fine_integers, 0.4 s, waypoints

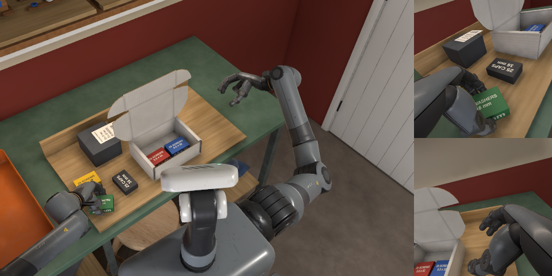R 559 -492 210, 12 76 -64, 99 -17 -1, 59, tips 17 9 124, 27 85 125, 6 85 125, -13 40 67. L 514 41 33, -13 -31 -94, -91 41 -1, 49, tips 16 -14 124, 26 -79 125, 6 -82 125, -13 -40 67. Base. Camera -198 208 1167, 50 -41 -76, -58 -81 6
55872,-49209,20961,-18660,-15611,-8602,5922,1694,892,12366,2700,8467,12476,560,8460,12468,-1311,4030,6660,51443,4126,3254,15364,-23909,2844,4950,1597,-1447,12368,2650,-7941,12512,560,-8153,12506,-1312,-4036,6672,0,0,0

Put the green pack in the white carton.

55884,-49185,20977,-18662,-15613,-8601,5961,1688,820,12368,2747,8501,12475,560,8533,12482,-1317,4030,6671,51252,4237,3461,15374,-23816,2703,3258,1768,-2693,12166,2550,-7245,12407,560,-7652,12307,-1311,-4036,6372,-5,0,3
